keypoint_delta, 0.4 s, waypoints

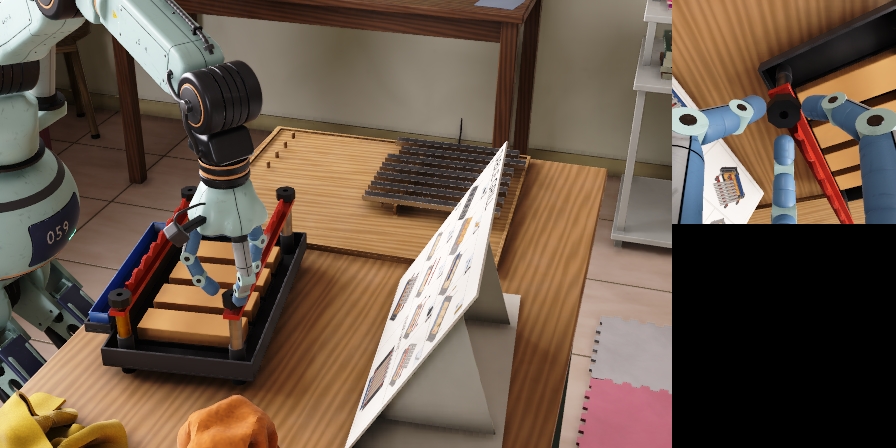R -134 654 1025, 0 100 0, -43 0 90, 33, tips 0 -25 146, 21 12 146, -21 12 147. Base. Camera 1585, 0 48 87, 100 1 0

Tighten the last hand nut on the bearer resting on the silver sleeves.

R500505500493500512507500488t500507500i495497500m506497500 B500500500
